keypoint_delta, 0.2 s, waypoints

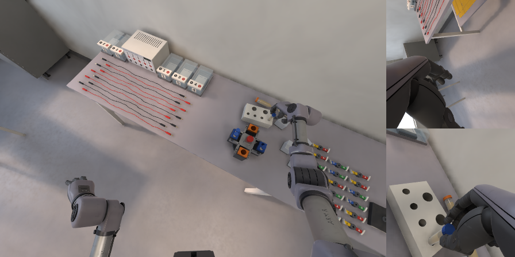R 475 792 393, 0 100 1, -19 -1 98, 17, tips 15 32 125, 22 64 126, 5 63 126, -11 40 66, -27 37 59. L -449 655 -41, -68 63 -36, 24 -27 -93, 96, tips 15 12 123, 26 -105 124, 5 -106 125, -16 -106 122, -40 -102 103. Base. Camera 917, 0 93 36, 100 0 0

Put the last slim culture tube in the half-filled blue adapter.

R500500500497500516503500483t502515495i499494498m500494497r500500497l500500497 L500500500 B500500500
